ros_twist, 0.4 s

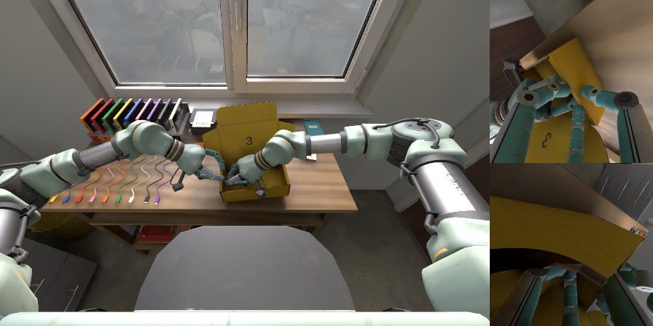R 459 50 18, 3 66 -75, 16 74 65, 0, tips 0 -2 146, 1 7 145, -9 3 146. L 457 77 74, 5 -72 -69, -4 69 -72, 27, tips 0 25 146, 18 0 144, -22 0 144. Base. Head 0 49. Camera 101 -1 536, 66 0 -76, 0 -100 0

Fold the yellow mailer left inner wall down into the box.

right_twist: {linear: {x: 0.000, y: 0.001, z: 0.000}, angular: {x: 0.00, y: 0.00, z: 0.00}}
right_gripper: {position: 0.032}
right_thumb: {thumb_x: 0.000, thumb_y: 0.000, thumb_z: 0.000}
right_index: {index_x: 0.000, index_y: 0.000, index_z: 0.000}
right_middle: {middle_x: 0.000, middle_y: 0.000, middle_z: 0.000}
left_twist: {linear: {x: -0.002, y: 0.054, z: 0.069}, angular: {x: -0.27, y: -0.02, z: 0.00}}
left_gripper: {position: 0.053}
left_thumb: {thumb_x: 0.000, thumb_y: 0.007, thumb_z: 0.000}
left_index: {index_x: 0.010, index_y: -0.034, index_z: 0.006}
left_middle: {middle_x: -0.002, middle_y: -0.032, middle_z: 0.005}
cmd_vel: {linear: {x: 0.000, y: 0.000}, angular: {z: 0.000}}
head: {pan: 0.00, tilt: 0.00}
